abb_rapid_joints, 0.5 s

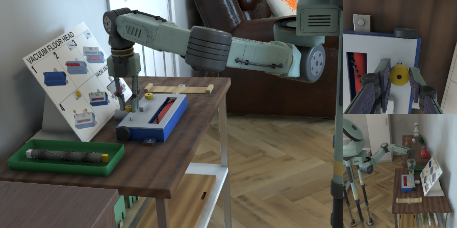R joints -63 109 85 103 -110 -91 -134, 704 80 96, 0 0 -100, 100 7 0, 25. Torso joints 550. Base. Camera 123 1524 696, 28 -88 -38, -96 -27 -8
MoveAbsJ [-63.3,108.9,85.0,102.9,-109.6,-90.7,-134.4], vmax, fine, tool0;
g_MoveTo 25.0;
Set_torso [549.7];
Set_base [0.0,0.0,0.0];

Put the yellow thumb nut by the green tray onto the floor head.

MoveAbsJ [-63.5,108.1,86.0,104.1,-108.3,-89.1,-137.6], vmax, fine, tool0;
g_MoveTo 0.3;
Set_base [0.0,-0.2,0.0];
